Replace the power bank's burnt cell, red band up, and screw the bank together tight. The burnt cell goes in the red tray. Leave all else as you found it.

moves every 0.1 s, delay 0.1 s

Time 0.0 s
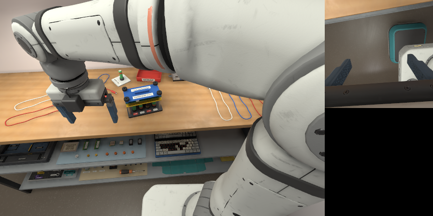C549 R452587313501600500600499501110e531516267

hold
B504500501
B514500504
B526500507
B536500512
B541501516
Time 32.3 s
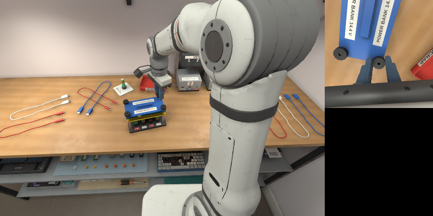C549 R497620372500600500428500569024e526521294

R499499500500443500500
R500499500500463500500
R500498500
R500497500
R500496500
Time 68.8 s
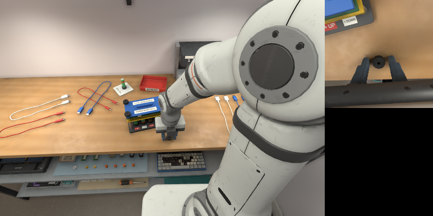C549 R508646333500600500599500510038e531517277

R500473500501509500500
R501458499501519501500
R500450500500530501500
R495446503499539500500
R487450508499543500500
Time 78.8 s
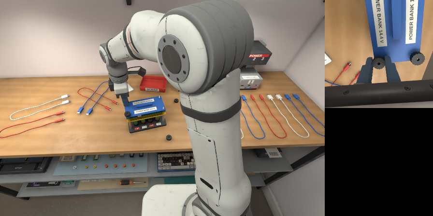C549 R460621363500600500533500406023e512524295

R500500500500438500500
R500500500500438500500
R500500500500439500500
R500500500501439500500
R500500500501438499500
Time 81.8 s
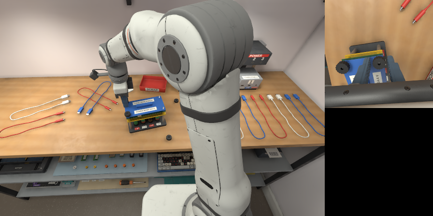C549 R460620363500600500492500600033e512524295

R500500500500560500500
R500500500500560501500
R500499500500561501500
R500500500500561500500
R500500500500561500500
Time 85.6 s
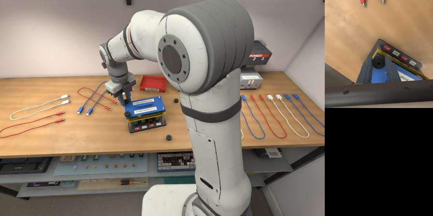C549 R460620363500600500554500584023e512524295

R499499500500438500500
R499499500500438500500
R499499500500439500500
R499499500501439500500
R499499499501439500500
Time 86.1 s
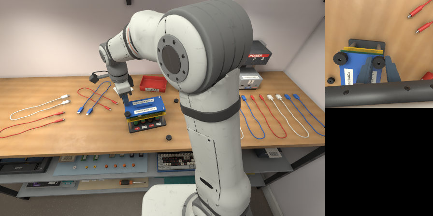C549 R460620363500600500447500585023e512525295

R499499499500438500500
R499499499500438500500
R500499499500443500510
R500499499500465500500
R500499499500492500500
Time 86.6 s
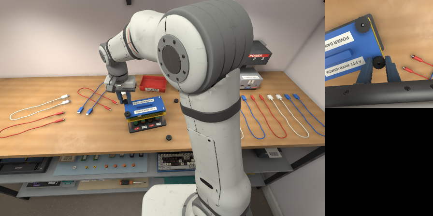C549 R460620363500600500400500492025e512524295

R500500500500524500500
R500501500500548500500
R500500500500559500500
R500500500500561500500
R500500500500561500500
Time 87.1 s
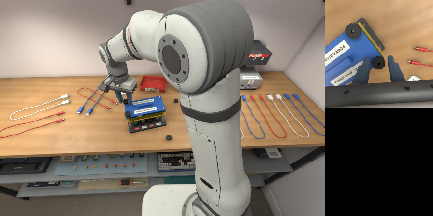C549 R460620363500600500407500537033e512524295

R500500500500561500500
R500500500500561501500
R500500500500561501500
R500499500500560500500
R500499500499560500500
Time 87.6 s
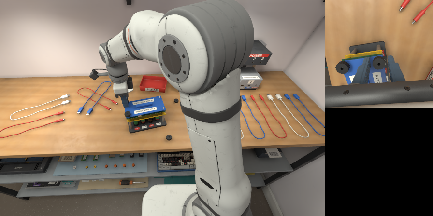C549 R460620363500600500503500600033e512524295

R500500500499561501500
R500500500500561501500
R500500500500561500500
R500500499500561500500
R500500500500561500500
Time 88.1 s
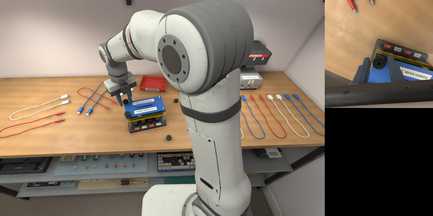C549 R460620363500600500591500542033e512524295

R500499500500561501500
R500500500500561501500
R501500500499560501500
R500500500499560500500
R500500500500561500500
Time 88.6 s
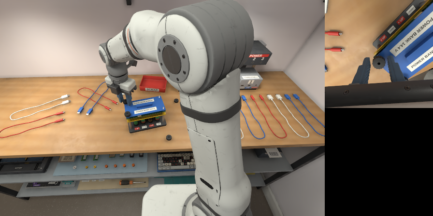C549 R460620363500600500584500446033e512524295

R500500500500561500500
R500499500500561501500
R500500500500561501500
R500500499500557500485
R500500500500537500500
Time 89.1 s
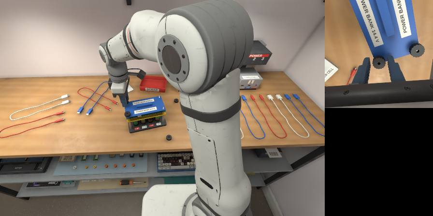C549 R460620363500600500479500402033e512524295

R500500500500516500500
hold
R500500499500501500500
R500500499500500500494
hold
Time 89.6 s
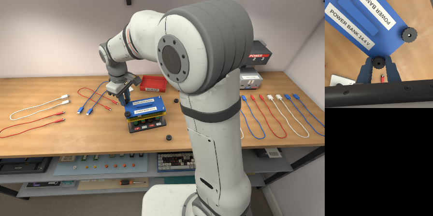C549 R460620363500600500456500410024e512524295

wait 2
R500499499500475500500
R500499499500450500500
R500499500500439500500
R500499500500439499500
R500499500501439499500
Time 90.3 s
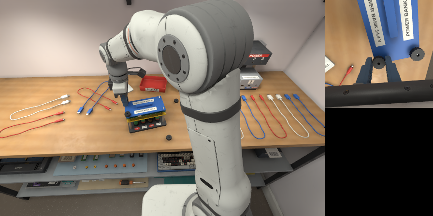C549 R460620363500600500523500403024e512524295

R500499500501438500500
R500499500500438500500
R500500500500439500500
R500499500500439500500
R500499500500438500500
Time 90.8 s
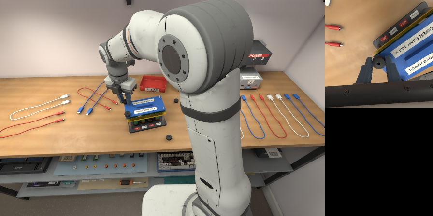C549 R460620363500600500599500489024e512524295

R500499500501438500500
R500500500501439500500
R500500500501439499500
R499499500500439499500
R499499500500438499500
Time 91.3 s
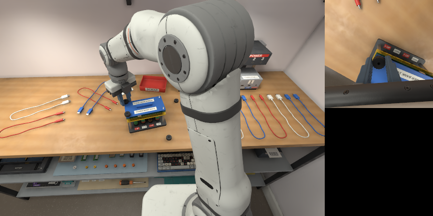C549 R460620363500600500563500578024e512524295

R499499500501438500500
R499499500501438500500
R499499500501439500500
R499499500501439500500
R499499500501439500500
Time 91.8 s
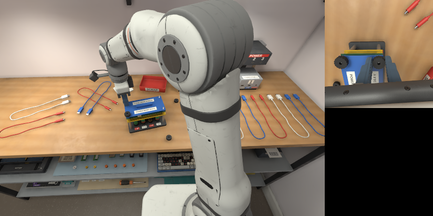C549 R460620363500600500457500590024e512524295

R499499499501438500500
R499499499501438500500
R499499499500438500500
R500499499500443500510
R500500499500465500509
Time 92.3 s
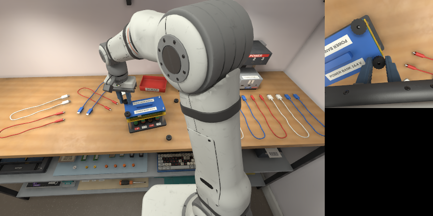C549 R460620363500600500400500501024e512524295

R500500499500493500500
R500500500500524500500
R500499500500548500500
R500499500500559500500
R500500500500561500500
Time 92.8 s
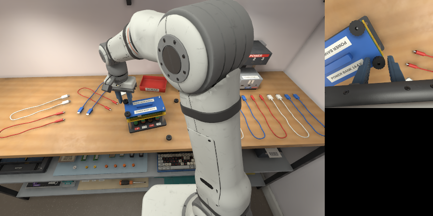C549 R460620363500600500407500537033e512524295

R500500500500561501500
R500500500500560501500
R500500500500560500500
R500500500499561500500
R500500500499561500500
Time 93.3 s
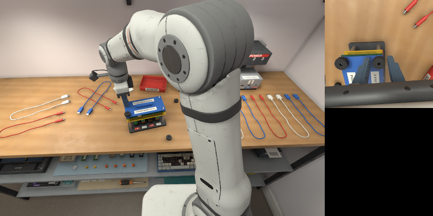C549 R460620363500600500481500598033e512524295

R500499500500561501500
R500500500500561500500
R500500499500561500500
R500500500500561500500
R500499500500561501500
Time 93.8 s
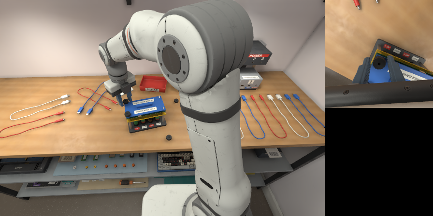C549 R460620363500600500579500561033e512524295

R500500500500560501500
R500500500500560501500
R500500500499561500500
R500500500499561501500
R500500500500561501500
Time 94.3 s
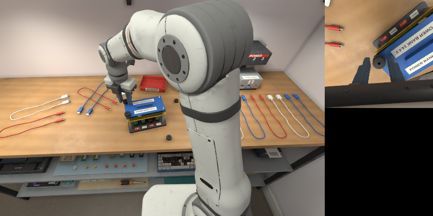C549 R460620363500600500584500446033e512524295

R500499499500561500500
R500499500500561500500
R500500500500561500500
R501500500500561501500
R500500500500557501486
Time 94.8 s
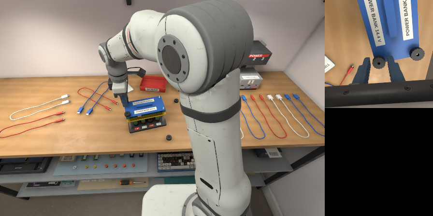C549 R460620363500600500500500400033e512524295

R500500500500537500500
R500500500500516500500
hold
hold
hold
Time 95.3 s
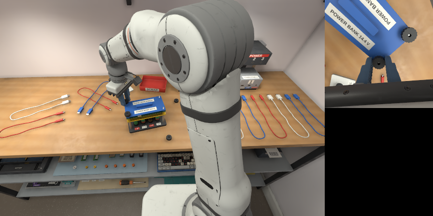C549 R460620363500600500456500410023e512524295

R500500499500500500495
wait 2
R500499500500475500500
R500499500500450500500
R500499500500440500500
R500499500500439499500
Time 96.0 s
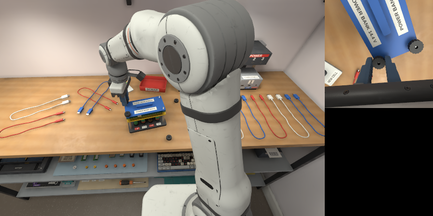C549 R460620363500600500511500401023e512524295

R500499500500439499500
R500499500500439499500
R500499500500438500500
R500499500500438500500
R500499500500439500500
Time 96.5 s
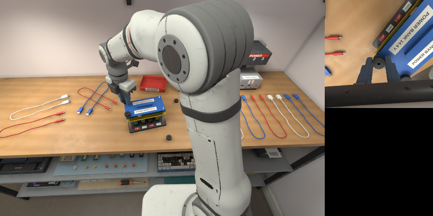C549 R460620363500600500594500467023e512524295

R500499500500439500500
R500499500501438499500
R500499500501438499500
R499499500500439500500
R499500500500439500500
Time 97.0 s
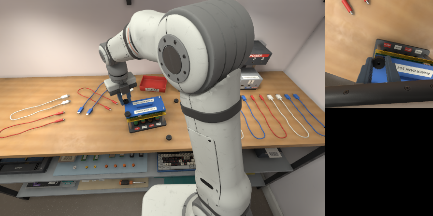C549 R460620363500600500578500562023e512524295

R499499500501438500500
R500499500501438500500
R500500499500439499500
R500500500500439499500
R500500500500438499500
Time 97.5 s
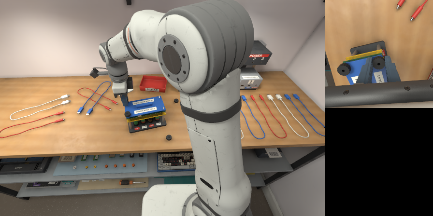C549 R460620363500600500468500595023e512524295

R500500500501438500500
R500500500501439500500
R500500500500439500500
R500500500500438499500
R500499500500442500500
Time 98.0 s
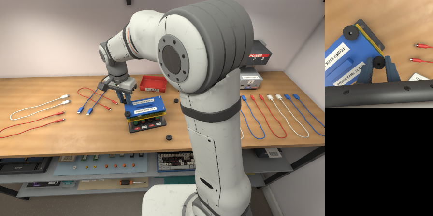C549 R460620363500600500401500512023e512524295

R500499500500464500500
R500498500500486500500
R500497500
R500496500
hold
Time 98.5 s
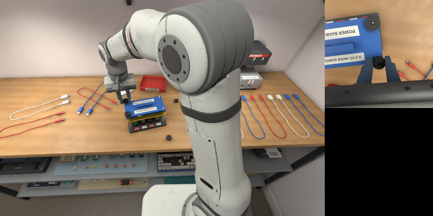C549 R460619363500600500402500479023e512524295

hold
hold
R499491499500508500500
R496484498500518500500
R490486495500532500500
R483493493500543500500
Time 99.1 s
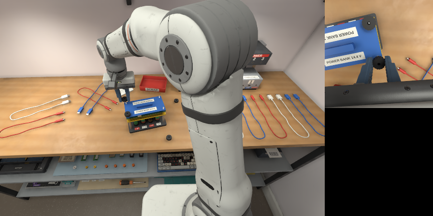C549 R460615363500600500400500491023e513524294

R479498491500549500500
R478499490500551501500
R478500490500551501500
R478500491500551501500
R479502491499551500500
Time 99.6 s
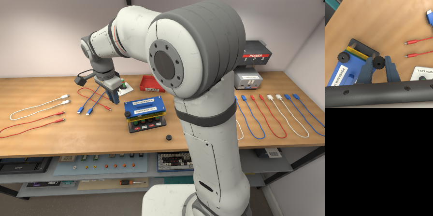C549 R449614358500600500428500570023e509525293

R479504491499552500500
R480509492500552501500
R483514492500551501500
R486522493499551501500
R489530495499551500500
